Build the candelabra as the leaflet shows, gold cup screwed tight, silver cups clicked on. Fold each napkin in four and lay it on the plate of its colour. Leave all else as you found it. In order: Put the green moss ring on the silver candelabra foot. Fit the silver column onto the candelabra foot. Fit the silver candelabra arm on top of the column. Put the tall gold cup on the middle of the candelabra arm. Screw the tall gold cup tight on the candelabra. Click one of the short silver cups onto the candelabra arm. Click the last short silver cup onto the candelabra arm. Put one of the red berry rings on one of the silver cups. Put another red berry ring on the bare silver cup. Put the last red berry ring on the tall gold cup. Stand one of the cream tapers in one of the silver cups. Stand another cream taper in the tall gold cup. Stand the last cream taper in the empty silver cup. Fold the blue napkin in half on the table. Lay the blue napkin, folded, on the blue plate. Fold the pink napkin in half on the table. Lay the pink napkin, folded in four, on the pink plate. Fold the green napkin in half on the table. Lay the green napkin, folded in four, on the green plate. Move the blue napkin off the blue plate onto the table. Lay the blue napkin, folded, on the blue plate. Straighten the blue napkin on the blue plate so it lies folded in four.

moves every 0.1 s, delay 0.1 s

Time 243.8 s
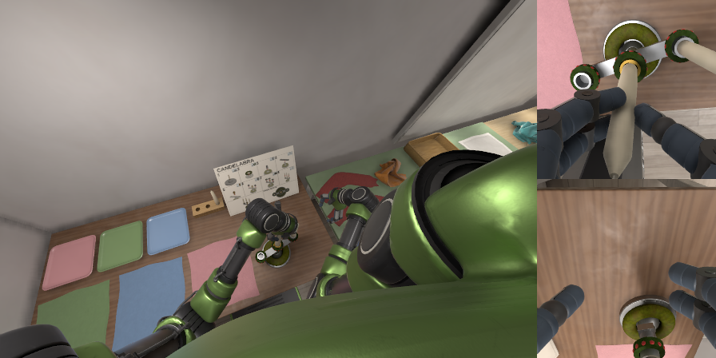C558 R566710341481598491543500410063t500459645i512539647m488540647e542655254 L511682305494600500599506515006t500513645i512491646m488488646e451655235 E480558

L500506498t500491497i500512495
L500506498
L500507498
L499507499
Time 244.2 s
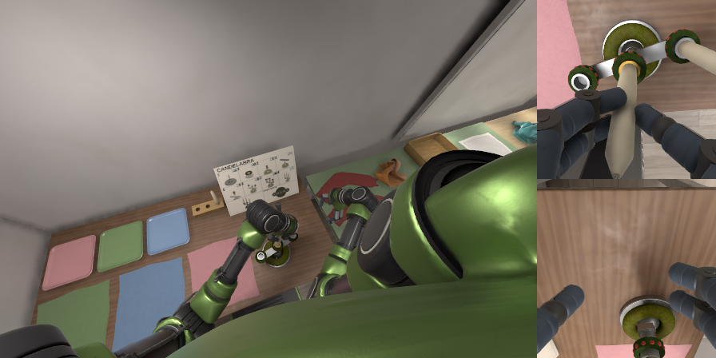C558 R566710341481598491543500410063t500459645i512539647m488540647e542655254 L511684305494600500599506515006t500513645i512491646m488488646e451655235 E480558

L499507499
L499507499
L500507498
L500506498
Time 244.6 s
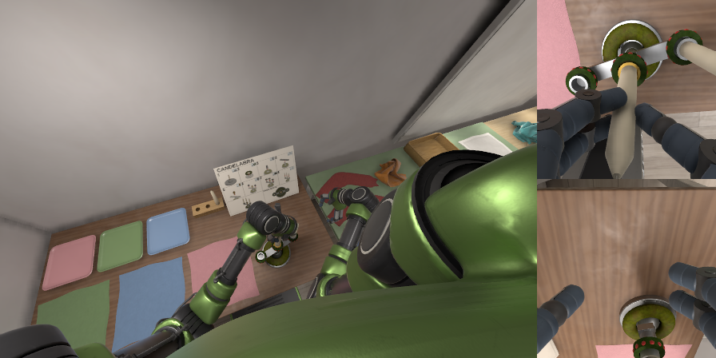C558 R566710341481598491543500410063t500459645i512539647m488540647e542655254 L511687305494600500599506515006t500513645i512492646m488488646e451656234 E480558

L500505499
L499504499
hold
hold
hold
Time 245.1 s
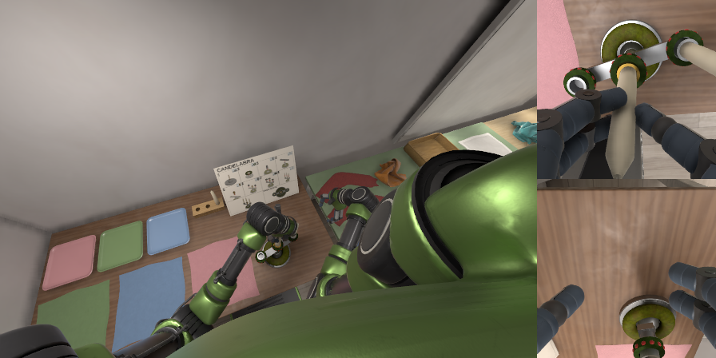C558 R566710341481598491543500410063t500459645i512539647m488540647e542655255 L511688305494600501599506515006t500513645i512492646m488489645e450656234 E480558

Lt500495499i500506498m500504499
Lt500499500i500500501m500500501
Lt500502500i500498500m500498500
Lt500503500i500497500m500497500
Lt500504499i500496499m500497499
Lt500508500i500488500m500492500
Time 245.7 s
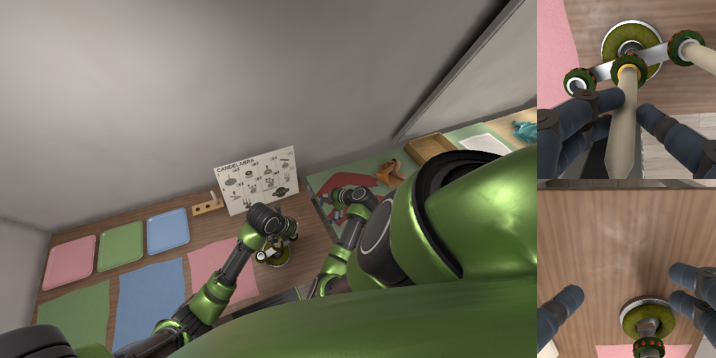C558 R566710341481598491543500410063t500459645i512539647m488540647e542655254 L511688305494600500599506515011t500516645i512490646m488486646e450656233 E480558

L500500499t500511500i500484500m500487500
Li500487501m500490501
Lt500505500
hold
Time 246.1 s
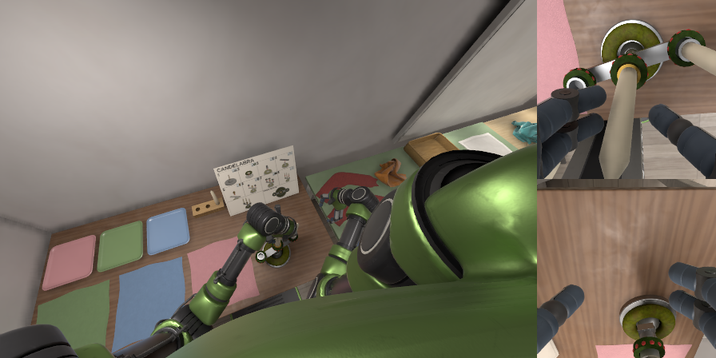C558 R566710341481598491543500410063t500459645i512539647m488540647e542655254 L511689305494600500599506515032t500525645i512477646m488476646e450656233 E480558

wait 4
L500498498
L499494498
L499488499
L499480499
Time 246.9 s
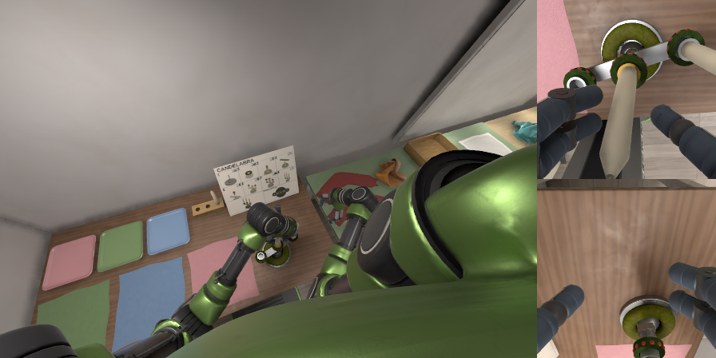C558 R566710341481598491543500410063t500459645i512539647m488540647e542655254 L511688305494600500599506515036t500527645i512474647m488474646e450656233 E480558

L500470499
L500461499
L497454500
L493449502
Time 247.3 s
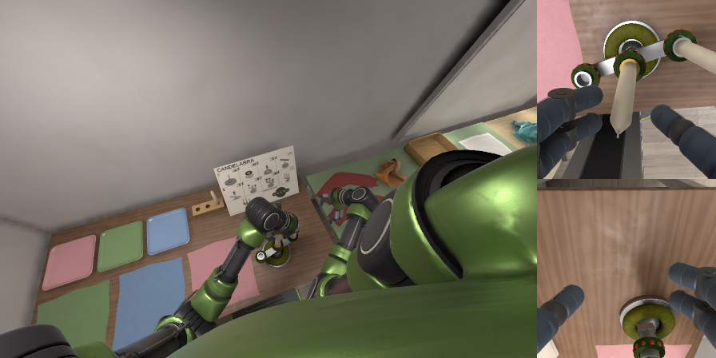C558 R566710341481598491543500410063t500459645i512539647m488540647e542655254 L511678305494600501599506515036t500527645i512474647m488474646e452655236 E480558

L484456507500497500500
L473472513500491500500
L462489519499485500500
L454500524499482500500
